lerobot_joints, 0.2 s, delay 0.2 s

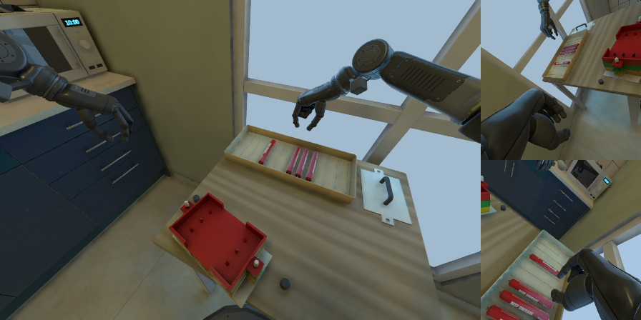R joints 116 44 -100 68 124 -67 -40, 621 -239 968, 0 0 -100, 50 86 0, 11, tips 15 28 125, 15 66 126, 6 44 74, -10 40 66, -21 39 60. L joints 95 53 -59 76 107 -91 -43, 553 303 991, -1 0 -100, -36 93 0, 18, tips 15 -30 125, 21 -63 126, 4 -63 125, -13 -63 122, -28 -65 109. Torso joints 186. Base. Head -3 35. Camera 162 -5 1271, 71 -5 -70, -6 -100 1
{"right_j1.pos": 116.2, "right_j2.pos": 44.0, "right_j3.pos": -100.2, "right_j4.pos": 67.5, "right_j5.pos": 123.6, "right_j6.pos": -67.0, "right_j7.pos": -40.3, "right_grip.pos": 12, "right_thumb_x.pos": 14.8, "right_thumb_y.pos": 28.3, "right_thumb_z.pos": 124.5, "right_index_x.pos": 15.4, "right_index_y.pos": 65.5, "right_index_z.pos": 125.5, "right_middle_x.pos": 6.4, "right_middle_y.pos": 43.7, "right_middle_z.pos": 74.3, "right_ring_x.pos": -9.8, "right_ring_y.pos": 40.0, "right_ring_z.pos": 65.9, "right_little_x.pos": -21.5, "right_little_y.pos": 39.3, "right_little_z.pos": 59.7, "left_j1.pos": 95.4, "left_j2.pos": 53.3, "left_j3.pos": -58.5, "left_j4.pos": 75.6, "left_j5.pos": 107.2, "left_j6.pos": -90.9, "left_j7.pos": -42.6, "left_grip.pos": 18, "left_thumb_x.pos": 14.7, "left_thumb_y.pos": -30.3, "left_thumb_z.pos": 124.5, "left_index_x.pos": 20.9, "left_index_y.pos": -63.1, "left_index_z.pos": 125.8, "left_middle_x.pos": 3.6, "left_middle_y.pos": -62.7, "left_middle_z.pos": 125.4, "left_ring_x.pos": -12.7, "left_ring_y.pos": -63.0, "left_ring_z.pos": 121.8, "left_little_x.pos": -27.6, "left_little_y.pos": -65.2, "left_little_z.pos": 109.3, "t1.pos": 186.0, "forward.pos": 0.0, "left.pos": 0.0, "turn_left.pos": 0.0, "pan.pos": -3.4, "tilt.pos": 35.2}

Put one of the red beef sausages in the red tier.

{"right_j1.pos": 110.1, "right_j2.pos": 45.6, "right_j3.pos": -99.6, "right_j4.pos": 70.3, "right_j5.pos": 121.2, "right_j6.pos": -61.5, "right_j7.pos": -41.6, "right_grip.pos": 11, "right_thumb_x.pos": 15.0, "right_thumb_y.pos": 28.4, "right_thumb_z.pos": 124.5, "right_index_x.pos": 15.3, "right_index_y.pos": 65.2, "right_index_z.pos": 125.5, "right_middle_x.pos": 6.4, "right_middle_y.pos": 43.0, "right_middle_z.pos": 73.8, "right_ring_x.pos": -9.9, "right_ring_y.pos": 39.9, "right_ring_z.pos": 65.8, "right_little_x.pos": -21.4, "right_little_y.pos": 39.4, "right_little_z.pos": 59.5, "left_j1.pos": 95.4, "left_j2.pos": 53.3, "left_j3.pos": -58.5, "left_j4.pos": 75.5, "left_j5.pos": 107.2, "left_j6.pos": -90.9, "left_j7.pos": -42.6, "left_grip.pos": 18, "left_thumb_x.pos": 14.7, "left_thumb_y.pos": -30.4, "left_thumb_z.pos": 124.5, "left_index_x.pos": 20.9, "left_index_y.pos": -63.1, "left_index_z.pos": 125.8, "left_middle_x.pos": 3.6, "left_middle_y.pos": -62.8, "left_middle_z.pos": 125.5, "left_ring_x.pos": -12.7, "left_ring_y.pos": -62.4, "left_ring_z.pos": 121.9, "left_little_x.pos": -27.6, "left_little_y.pos": -65.3, "left_little_z.pos": 109.3, "t1.pos": 186.0, "forward.pos": 0.0, "left.pos": -0.1, "turn_left.pos": 0.0, "pan.pos": -3.3, "tilt.pos": 35.1}
